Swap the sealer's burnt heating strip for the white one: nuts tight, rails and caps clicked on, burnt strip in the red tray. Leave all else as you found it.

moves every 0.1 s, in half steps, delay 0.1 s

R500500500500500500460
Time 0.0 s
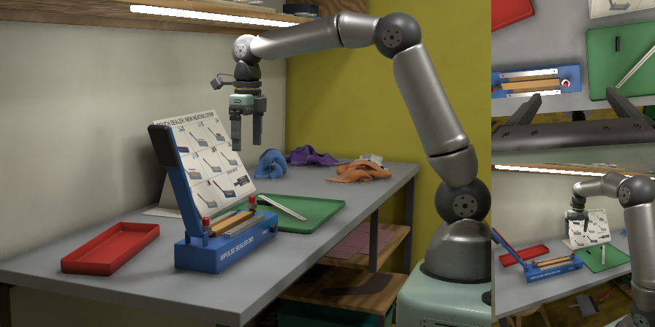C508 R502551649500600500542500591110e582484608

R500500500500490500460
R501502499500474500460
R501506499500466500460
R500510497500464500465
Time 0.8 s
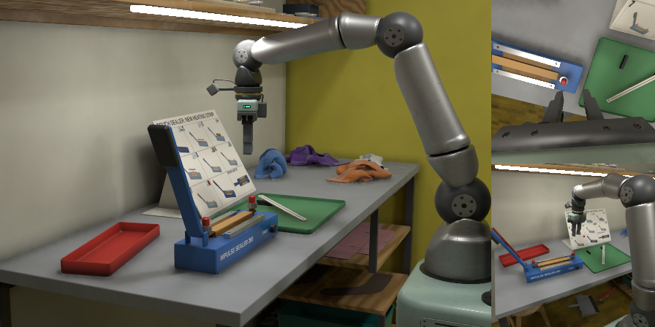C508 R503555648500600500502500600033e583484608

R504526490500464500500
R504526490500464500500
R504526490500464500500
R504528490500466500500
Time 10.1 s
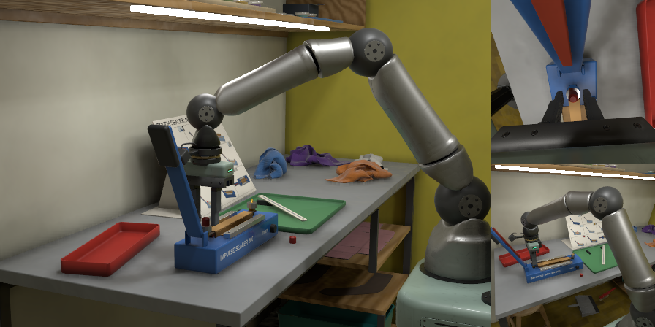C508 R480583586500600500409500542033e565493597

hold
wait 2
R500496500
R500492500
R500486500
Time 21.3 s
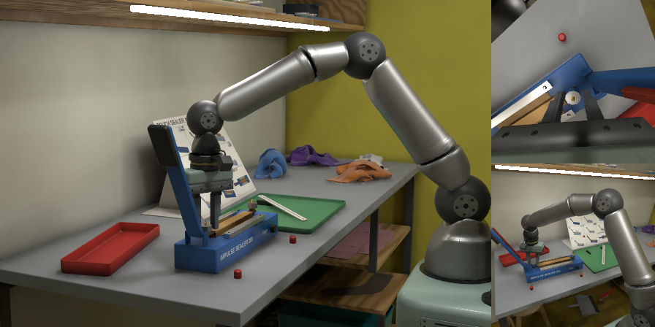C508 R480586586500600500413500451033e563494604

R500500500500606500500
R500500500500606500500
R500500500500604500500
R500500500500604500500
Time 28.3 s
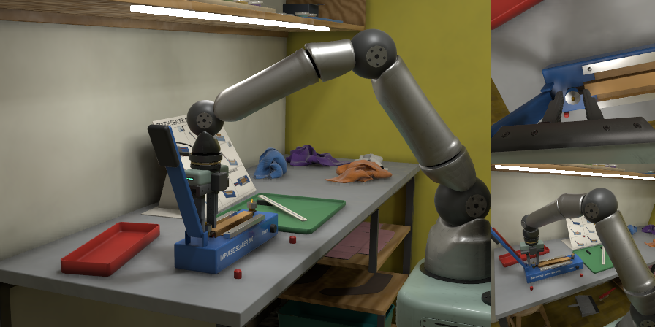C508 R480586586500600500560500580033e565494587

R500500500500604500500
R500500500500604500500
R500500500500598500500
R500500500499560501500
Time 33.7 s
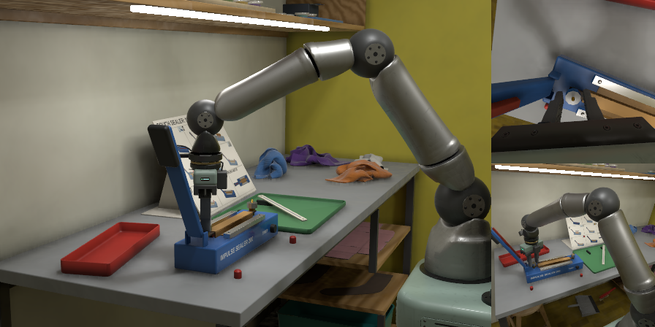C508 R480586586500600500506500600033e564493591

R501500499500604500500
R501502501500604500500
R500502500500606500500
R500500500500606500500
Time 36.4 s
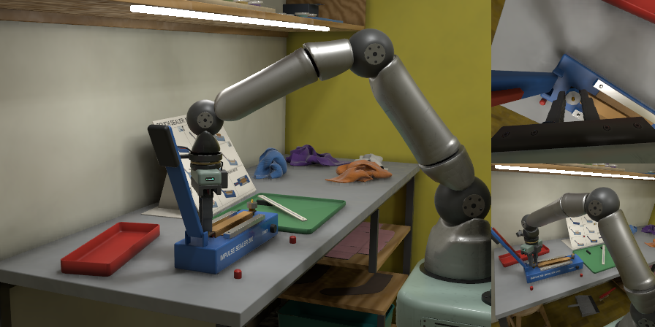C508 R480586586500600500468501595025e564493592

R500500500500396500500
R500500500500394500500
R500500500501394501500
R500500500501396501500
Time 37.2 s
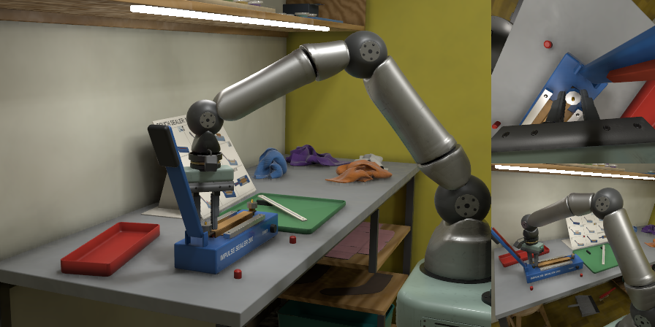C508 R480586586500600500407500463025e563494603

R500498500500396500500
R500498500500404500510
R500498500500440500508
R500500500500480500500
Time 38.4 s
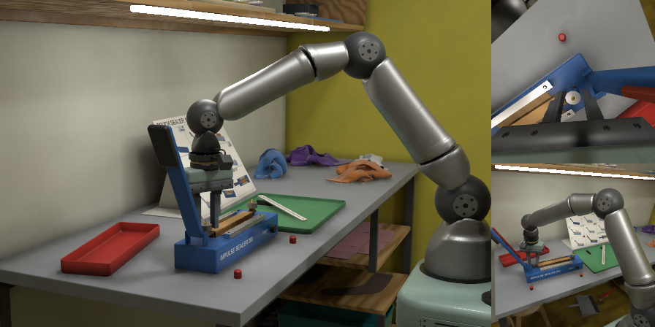C508 R480586586500600500413500450033e563494604

R500500500500602500500
R500500500500602500500
R501500499500604500500
R500500500500604500500
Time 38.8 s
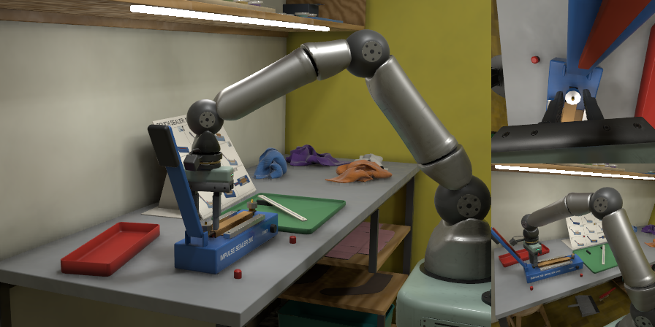C508 R480586586500600500404500528033e564493598

R499500501500604500500
R500500500500604500500
R500500500500602500500
R500500500500602500500
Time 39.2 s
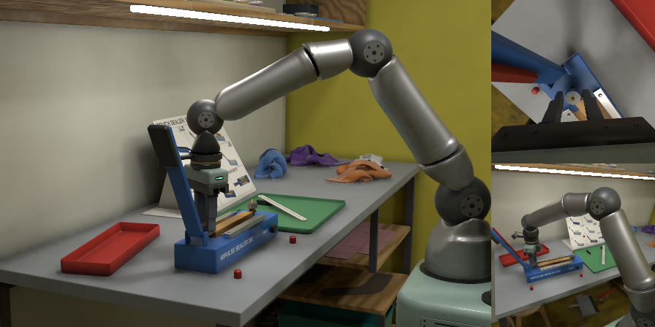C508 R480586586500600500454500589033e564493594

R500502500500604500500
R500502500500604500500
R500500500500604500500
R500500500500604500500
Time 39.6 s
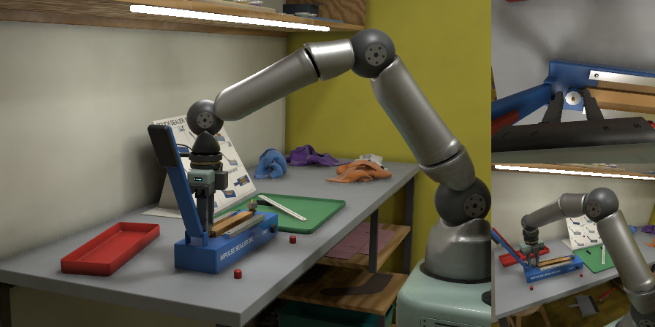C508 R480586586500600500531500595033e564493589

R500500500499602501500e501504472
R500500500499602501500
R501500499500604500500
R500500500500598500500
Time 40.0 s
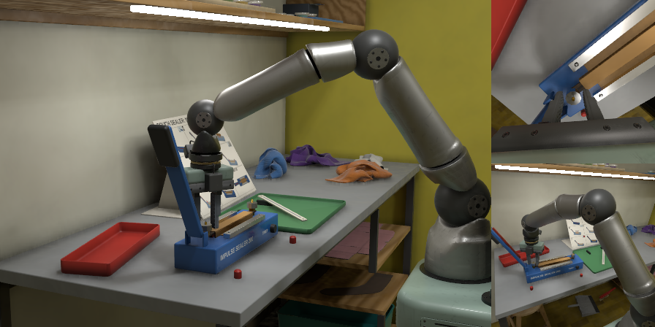C508 R480586586500600500590500544033e565494583

R500500500500558500500
R501500501500518500500
hold
R500500500500500500467
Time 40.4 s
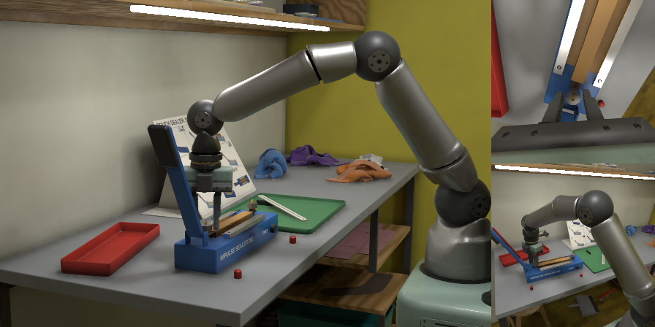C508 R480586586500600500600500498033e565495580

R499500499
hold
hold
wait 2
R500500500500454500500
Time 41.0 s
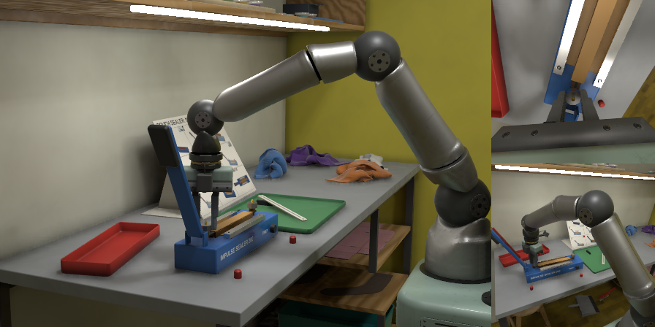C508 R480586586500600500600500498023e565495580

R500500500500410500500
R500500500500398500500
R500500500500396500500
R500500500500396500500
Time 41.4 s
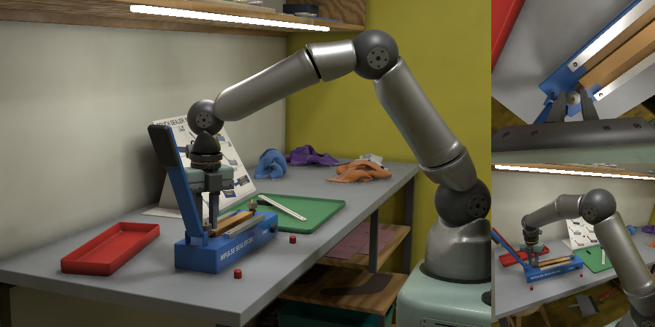C508 R480586586500600500581500558023e565494584

R500500500500396500500
R500500500500396500500
R500500500500396500500
R500500500500396500500
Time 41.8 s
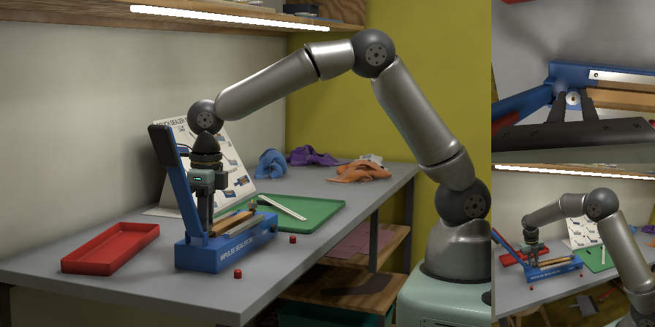C508 R480586586500600500514500599023e565493590

R500500500500396500500
R500500500501398501500
R500500500501398501500
R500500500500396500500e498500514
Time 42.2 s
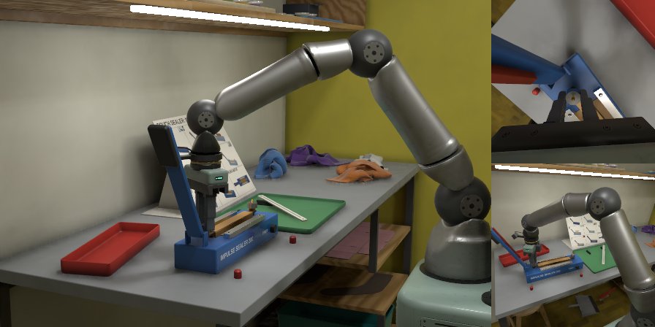C508 R480586586500600500439500579023e564493595

R500500500501396501500
R500500500501396501500
R500500500500396500500
R500500500500396500500
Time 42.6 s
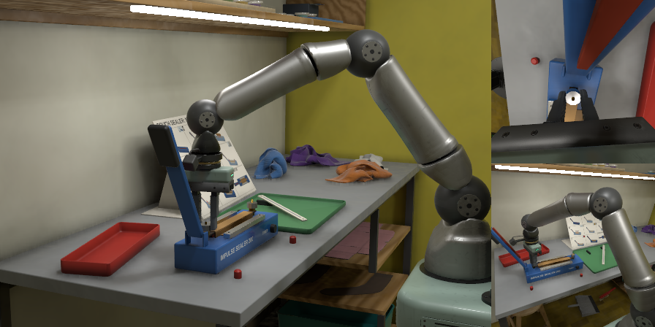C508 R480586586500600500401500511023e564494599

R500500500500396500500
R499500501500398500500
R499500501501398501500
R499500501501396501500
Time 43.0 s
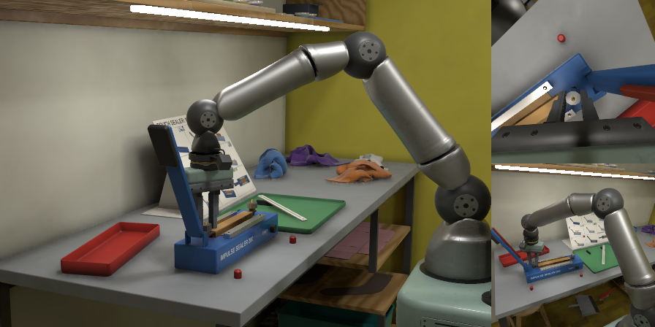C508 R480586586500600500423500436023e563494604

R499498501500404500510
R499498501500442500500
R500500500500480500500
hold
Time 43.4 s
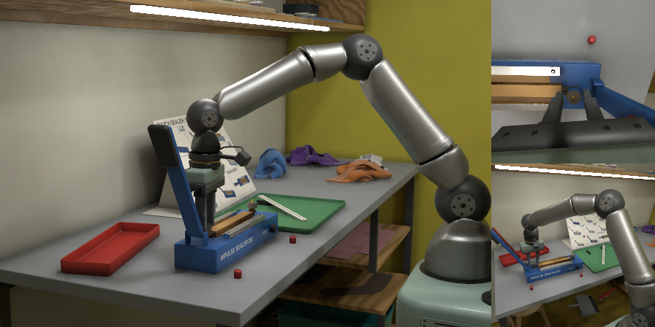C508 R480585587500600500469500405033e562495609

R500500500500508500500
R500500500500546500500
R501500499500586500500
R501500499500602500500
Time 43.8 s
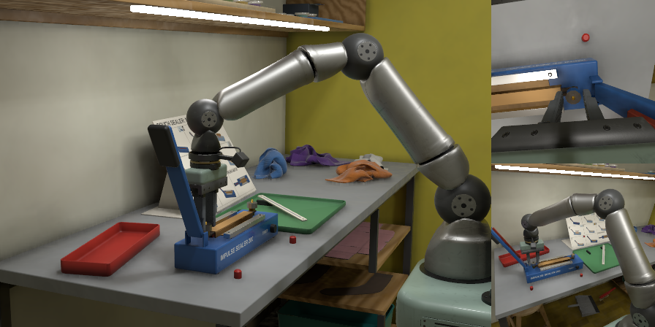C508 R480585586500600500447500415033e562495608

R500500500500606500500
R500500500500606500500
R500500500500606500500
R500500500500606500500
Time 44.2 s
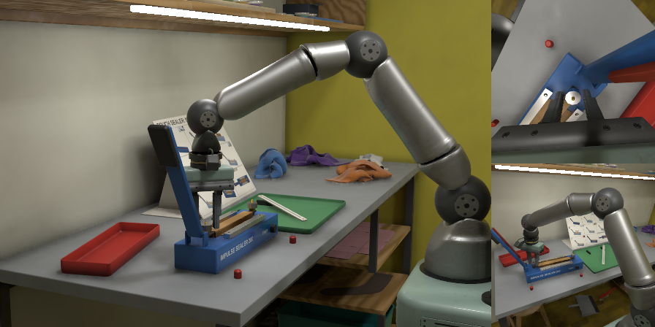C508 R480585586500600500402500480033e563494603

R500500500500606500500
R500500500500606500500
R500500500500606500500e503500470
R500500500500606500500
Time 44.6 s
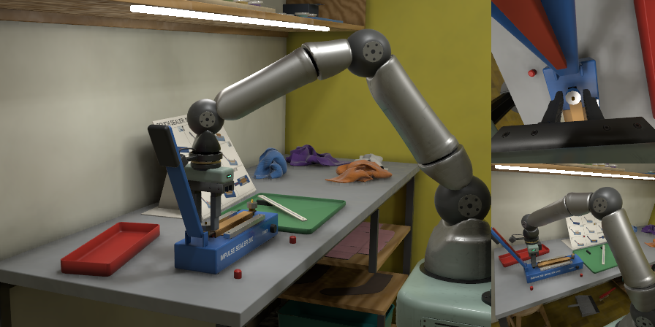C508 R480586586500600500419500558033e564493598

R500500500500604500500
R499500501500604500500
R500500500500606500500
R500500500500606500500
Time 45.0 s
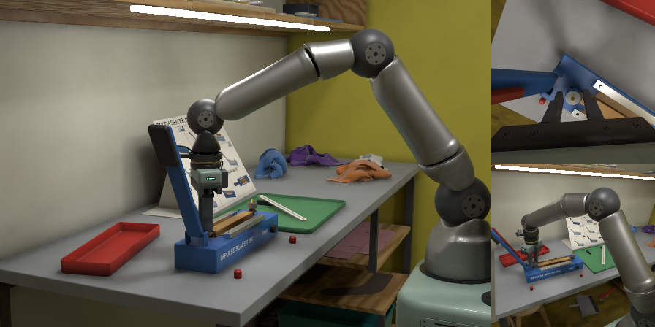C508 R480585586500600500486500599033e564493592

R500500500499606499500
R500500500499606499500
R500502500500604500500
R500502500500604500500
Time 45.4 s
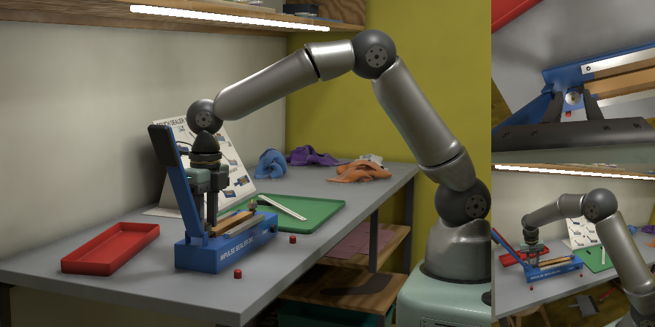C508 R480585586500600500563500577033e565494587

R500500500500598500500
R500500500500560500500
R501500499500520500500
R500500500
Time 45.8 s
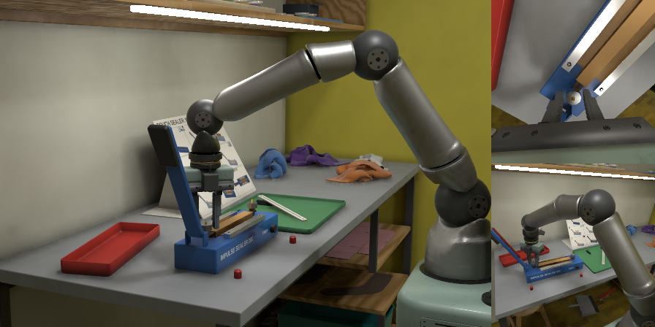C508 R480586586500600500595500531033e565494583

R500500500500500500467
R500500500
hold
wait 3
R500500500500456500500
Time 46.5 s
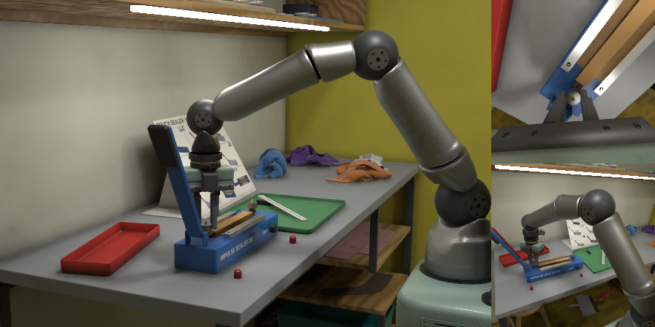C508 R480586586500600500595500530023e565494583

R500500500500414500500
R500500500500402500500e501496514
R500500500500402500500
R500500500500402500500
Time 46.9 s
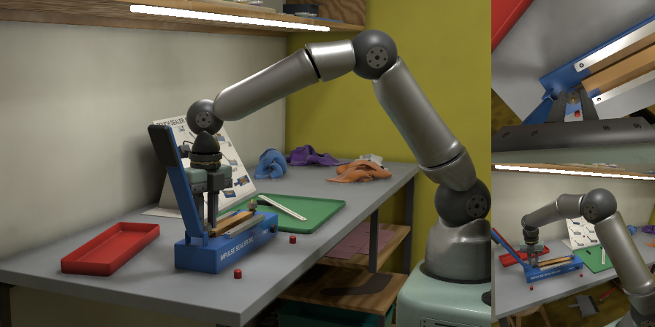C508 R480586586500600500568500573023e565494586

R500500500500400500500
R500500500500400500500
R500500500500402500500
R500500500500402500500
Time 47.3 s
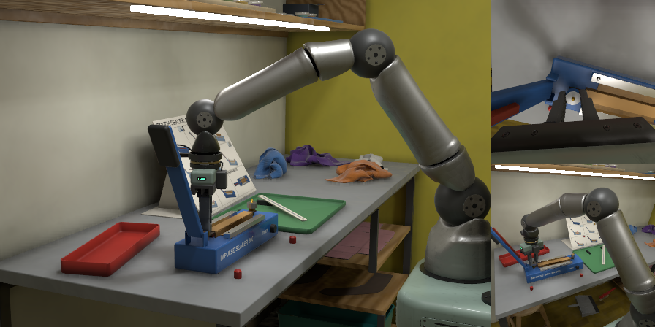C508 R480586586500600500498500600023e564493591

R500500500500400500500
R500500500500400500500
R500500500500402500500
R500500500500402500500
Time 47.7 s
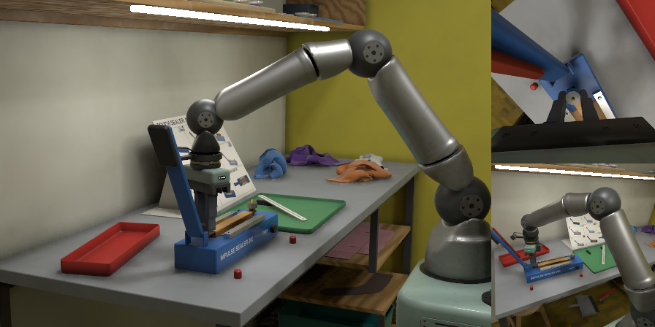C508 R480586586500600500429500570023e564493595

R500500500500402500500
R500500500500402500500
R500500500500400500500
R500500500500400500500
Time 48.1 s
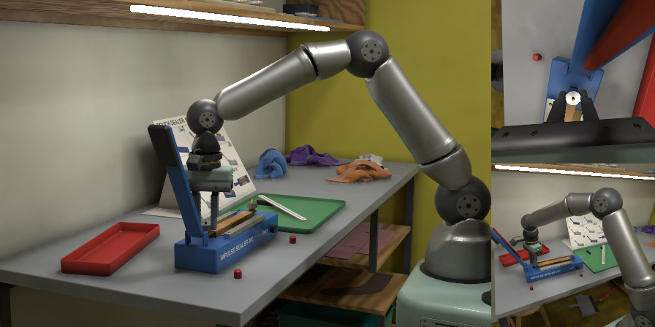C508 R480586586500600500400500502023e563494600

R500500500500402500500
R500498500500402500500
R500498500500408500500e498502514
R500496500500442500500
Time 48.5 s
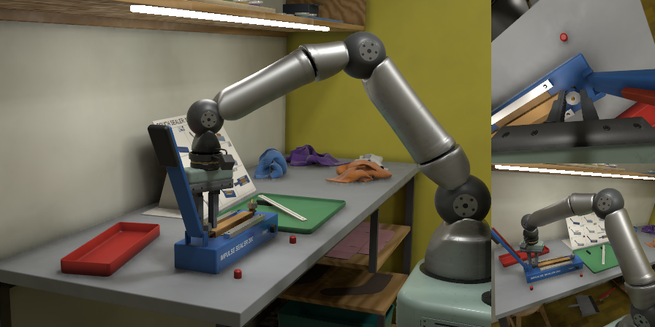C508 R480586586500600500427500432023e563495606

hold
R499498501
hold
hold
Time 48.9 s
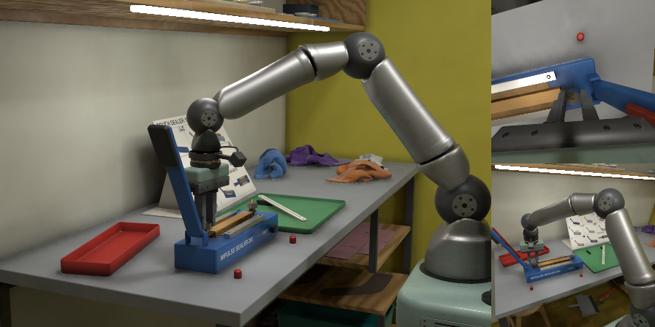C508 R480585586500600500446500416023e563495606

R500492500
R500484500
R500474500
R501470499500502500500
R504474498500516500500
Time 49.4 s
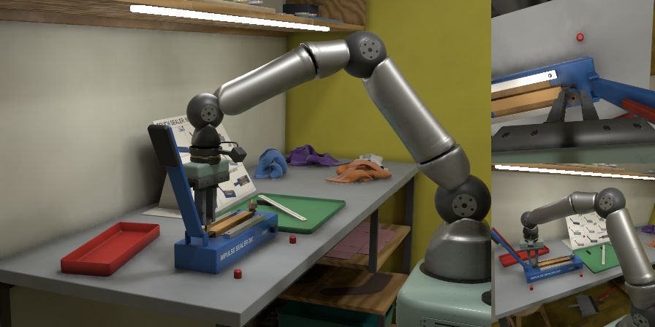C508 R480582586500600500446500416023e564494606

R508484497500530500500
R515494492500536500500
R524500489500536500500
R528506484500536500500
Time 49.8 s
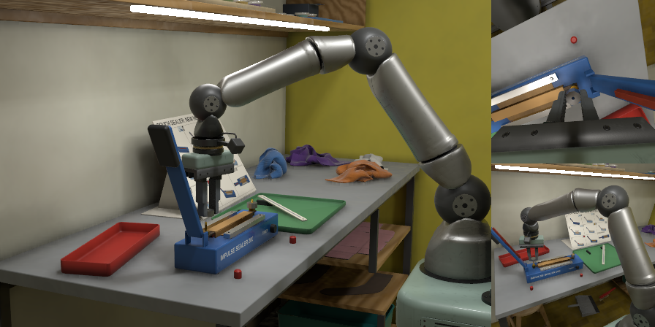C508 R482578585500600500431500428023e567492605

R529512486500536500500
R529516486500536500500
R529520486500536500500
R526520486500536500500
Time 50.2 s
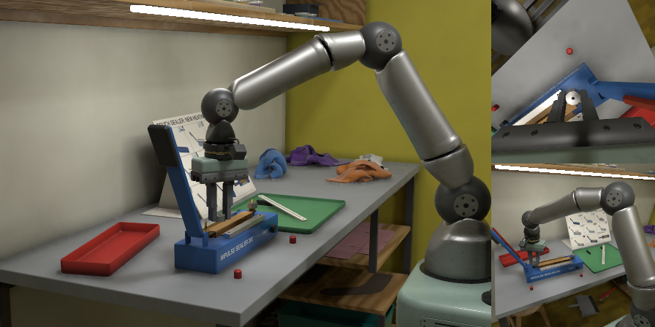C508 R489580582500600500413500450023e571489602

R525522487500538500500
R524524489500538500500
R522524490500536500500
R521526489499536499500
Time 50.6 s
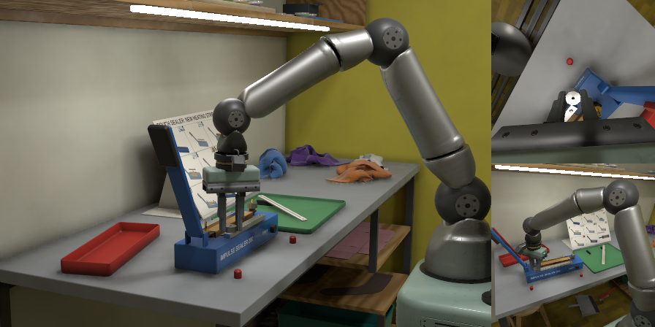C508 R494585579500600500403500477023e574487599

R521528489499536499500
R518530492500536500500
R515532492500536500500
R511532494500536500500
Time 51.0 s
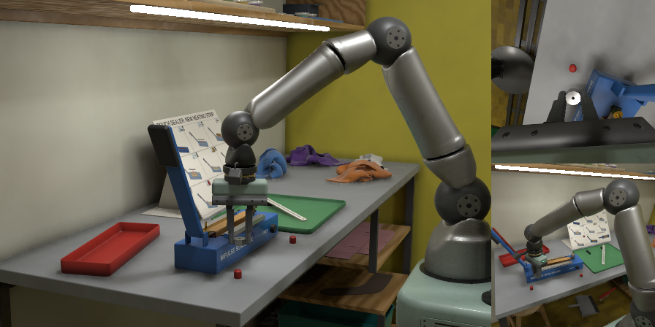C508 R499592577500600500400500505023e574487597

R510530495500536500500
R508528497500536500500
R503526500500534500500
R500530500500520500500
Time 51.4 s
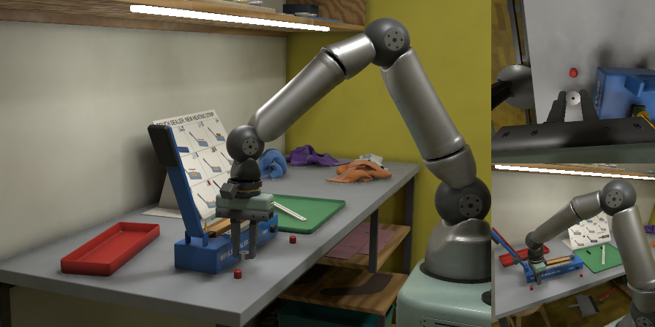C508 R501598576500600500406500533023e573488595

R500534500500506500500
R500526500
R500514500500500500510
hold
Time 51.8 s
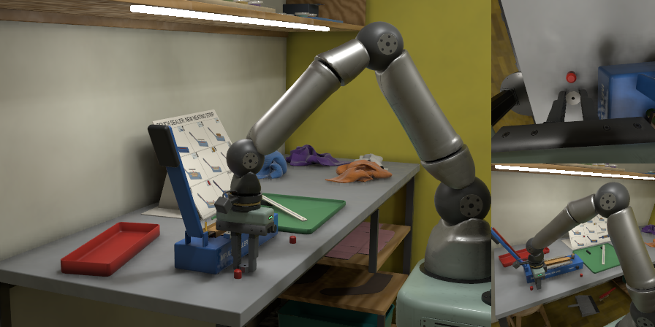C508 R501605576500600500409500542023e569490595

R500502500
hold
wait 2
R500494500
R500488500
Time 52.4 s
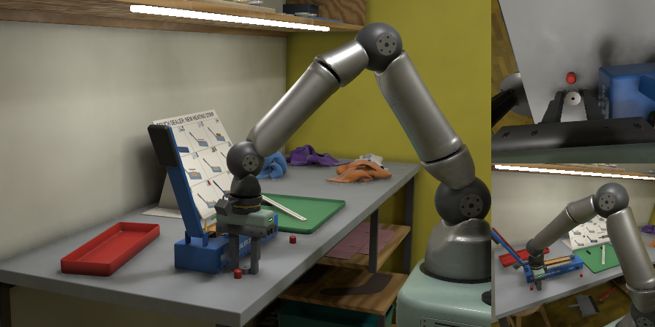C508 R501606576500600500409500542033e569490594

R500480500
R499472501500502500500
R500454508500514500500
R502438518500528500500
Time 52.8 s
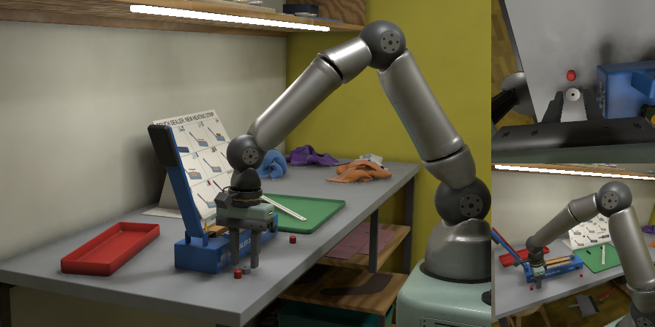C508 R501601576500600500409500542033e571489595

R503428541500534500500
R503430565500534500500
R504442582500534500500
R505456593500534500500
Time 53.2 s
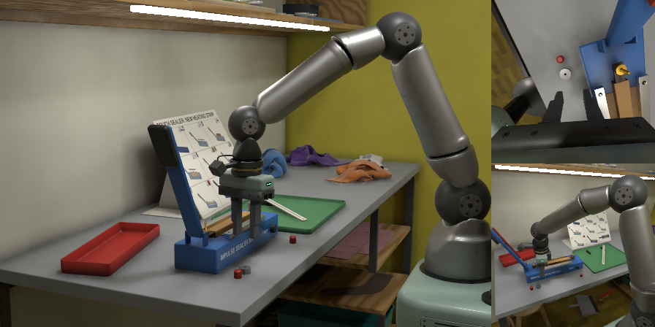C508 R502586585500600500422500563033e580484597

R505466599500534500500
R506474600501534499500
R508482602501534499500
R507486603500534500500
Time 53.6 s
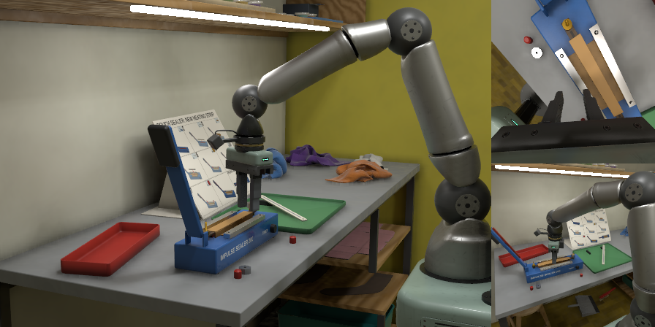C508 R503578607500600500441500581033e585482601

R505490605500534500500
R505494602500534500500
R506498592500534500500
R505500575500532500500
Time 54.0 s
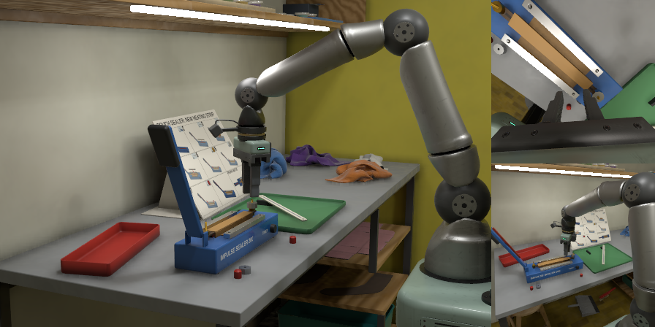C508 R504576630500600500465500594033e585483606

R501500547500522500500
R501500520501512499500
hold
hold
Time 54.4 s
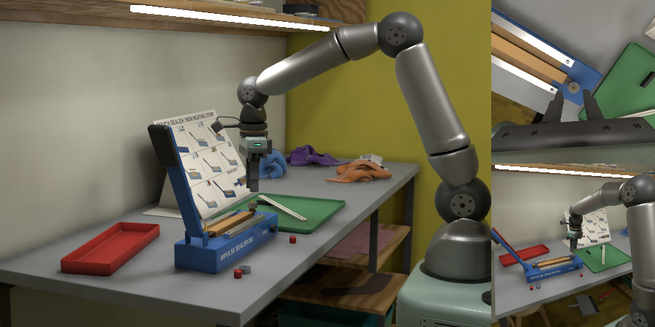C508 R505576641500600500482500598033e583484609

hold
R500506500500514500500
R500510500500530500500
R500512500500536500500
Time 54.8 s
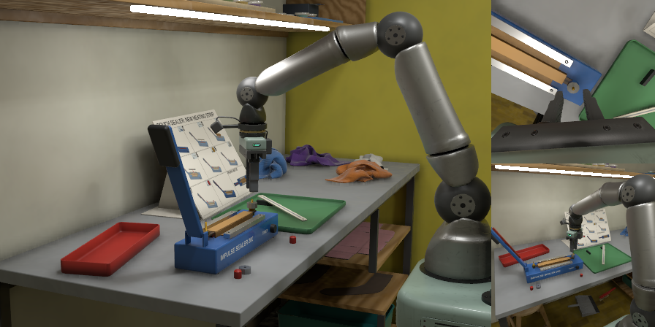C508 R505576641501600500487500599033e583484609

R500512500499536501500
R500514500499536501500
R500516500500534500500
R500528500501520499500
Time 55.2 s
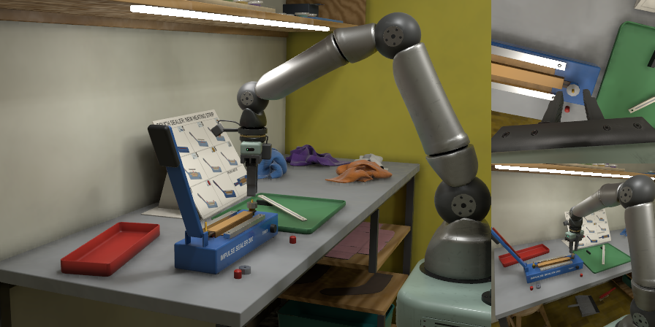C508 R505579641500600499515501599033e582484609

R500538500e483508495
R500530500500500500500
R500514500500506503500
R500504500500540500500
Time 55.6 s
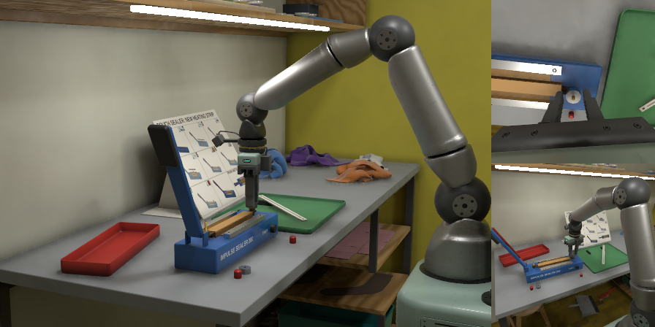C508 R505586641501600500523500597033e579486608

R499500499500576500500
R500500500500592500500
R501500501500596500500
R499500501500594500500
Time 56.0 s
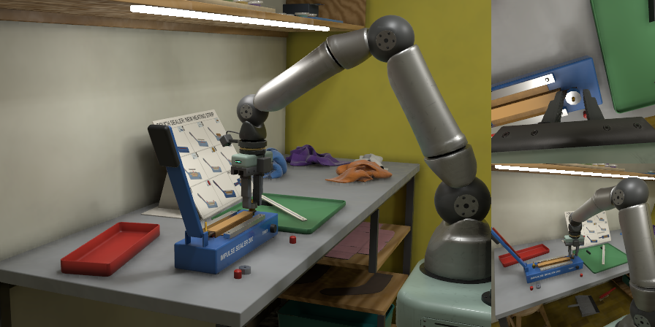C508 R505586641500600500567500575033e578486606

R500500500500594500500
R500500500500596500500
R500500500500596500500
R500500500500594500500
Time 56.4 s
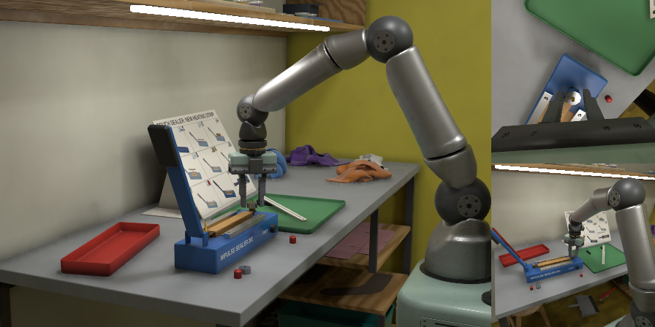C508 R505586641500600500599500510033e576486603

R500500500500594500500
R500500500500594500500
R500500500500594500500
R500502500500596500500e490506475
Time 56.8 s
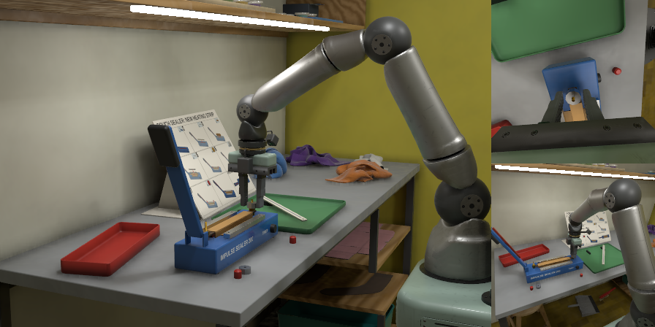C508 R505586641500600500581500441033e575487600

R500502500500596500500
R500500500500594500500
R500498500500588500500
R500500500500554500500
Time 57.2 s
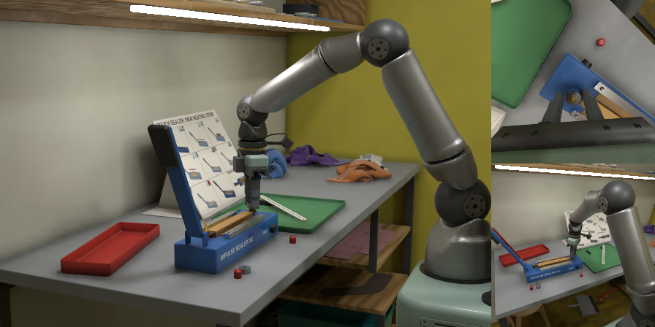C508 R505586641500600500520500402033e572488595

hold
R500500500
R501500499500500500467
hold
